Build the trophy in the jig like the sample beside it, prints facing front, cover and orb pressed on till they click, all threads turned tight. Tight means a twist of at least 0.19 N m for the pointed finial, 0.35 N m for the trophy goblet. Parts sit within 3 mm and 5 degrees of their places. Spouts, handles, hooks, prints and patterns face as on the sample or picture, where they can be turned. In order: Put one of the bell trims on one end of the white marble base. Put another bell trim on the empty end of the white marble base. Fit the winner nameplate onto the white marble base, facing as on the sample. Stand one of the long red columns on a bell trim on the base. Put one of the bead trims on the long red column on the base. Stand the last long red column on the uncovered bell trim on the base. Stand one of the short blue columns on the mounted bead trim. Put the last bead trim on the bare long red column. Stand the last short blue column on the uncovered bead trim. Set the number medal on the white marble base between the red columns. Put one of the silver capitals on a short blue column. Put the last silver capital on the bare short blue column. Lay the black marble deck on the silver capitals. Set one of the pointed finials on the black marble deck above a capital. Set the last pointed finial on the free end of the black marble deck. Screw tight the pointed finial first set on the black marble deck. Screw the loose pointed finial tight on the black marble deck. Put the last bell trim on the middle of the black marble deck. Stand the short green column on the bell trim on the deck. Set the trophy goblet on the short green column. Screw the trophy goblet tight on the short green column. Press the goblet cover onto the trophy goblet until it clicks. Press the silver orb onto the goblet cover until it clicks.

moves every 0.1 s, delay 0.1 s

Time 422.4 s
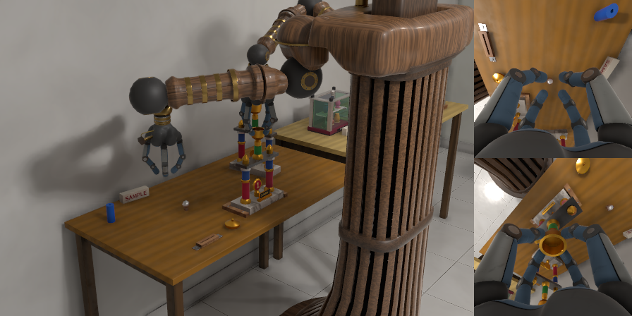C521 R518671776500600500421500561052t500465679i536500679m499536678r464499678e574566857 L432700744500600500401500484040t500530679i529500678m500470678r470500679e440603642

R501499500500546500500e499494498
R501498500500542501500t500504499i495500499m500496499r505500499
R501499500500535501500t500501500i499500500m500499500r501500500
R501499501500517500500t500499500i501500500m500501500r499500500e500498499
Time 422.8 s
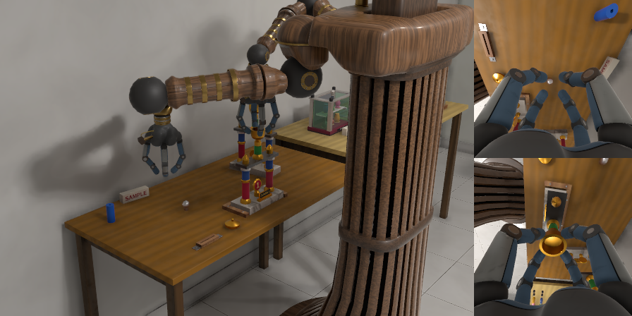C521 R518671776500600500487500599053t500465679i536500679m499537679r463500678e574563855 L432700744500600500401500484040t500530679i529500678m500470678r470500679e440603642

R502499501500488500500t500498500i502500500m500501500r499500500
R502499500500466500500t500498499i502500499m500502499r498500499e500506502
R501499500500456500500t500497499i503500499m500503499r497500499
R501500500500453500500t500497500i503500500r496500500e500508503
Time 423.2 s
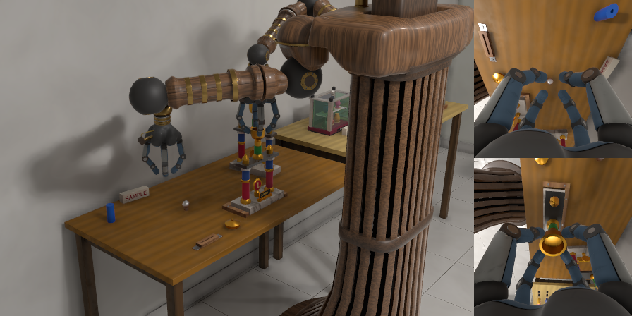C521 R518671776500600500478500597056t500462679i538500679m499538679r462499679e574564856 L432700744500600500401500484040t500530679i529500678m500470678r470500679e440603642

R502500500500452500500t500497500i503500500m501502500r498500500
R502499500500452500500m501501501e500506502
R502499500500452500500i502500500r500501501
R502500500500452500500t500499500e499509502
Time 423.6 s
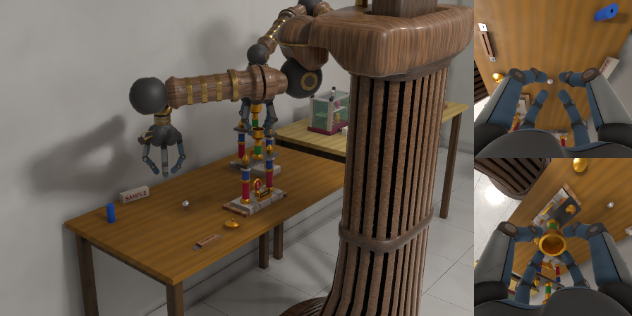C521 R518671776500600500418500558062t500459679i541500679m499541678r459499678e575566857 L432700744500600500401500484040t500530679i529500678m500470678r470500679e440603642

R501500499500453500500
R501499500500453501500e500505501
R502499500500452501500
R502499500500452500500
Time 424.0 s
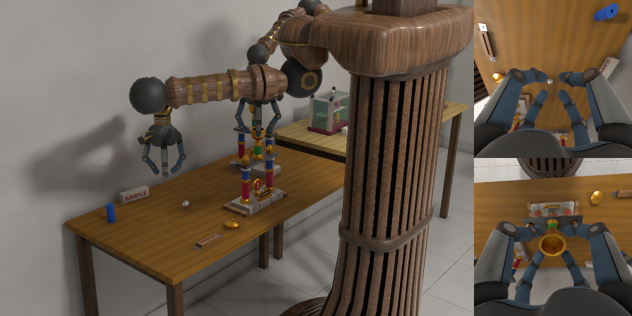C521 R518671776500600500401500488064t500458679i542500679m500541679r459500679e575569858 L432700744500600500401500484040t500530679i529500678m500470678r470500679e440603642

R501500500500453500500e499507501
R501500500501453500500
R502499500501452500500e499505501
R502499500500452500500e501504502
